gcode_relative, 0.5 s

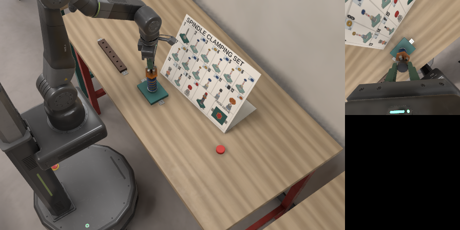R 434 -58 1045, 0 1 -100, -66 -75 0, 29. Base. Camera -71 -977 2249, 30 46 -83, 83 -55 0

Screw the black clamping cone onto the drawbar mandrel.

G91 G1 X-0.5 Y-0.7 Z0.0 A-0.1 B0.3 C-57.5 S18.3
